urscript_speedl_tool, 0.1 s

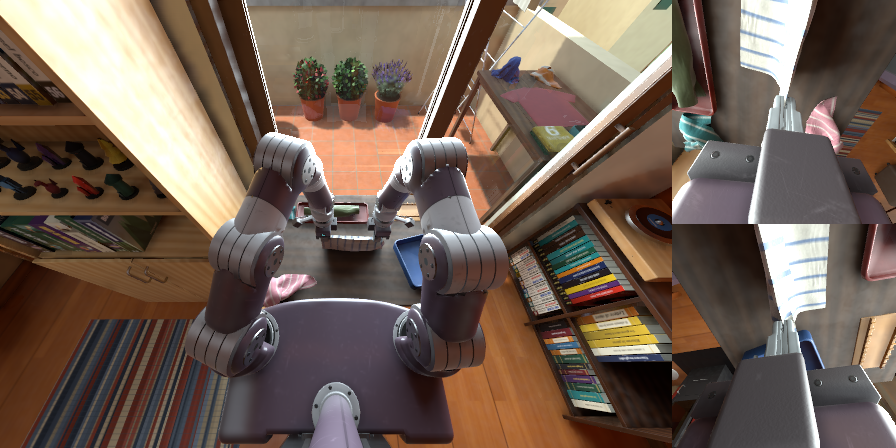R 154 742 410, 0 100 0, 0 0 100, 2. L -43 743 412, 0 100 1, 0 1 -100, 3. Base. Head 0 57. Camera 895, 0 84 54, 100 0 0

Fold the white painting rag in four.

speedl(in_tool([0.007, -0.082, 0.071, 0.00, 0.00, 0.00]), a=5) # right
rq_move(246) # right
speedl(in_tool([0.002, 0.078, 0.070, 0.00, 0.00, 0.00]), a=5) # left
rq_move(246) # left
set_base([0.000, 0.000, 0.00])
set_head([0.00, 0.00])
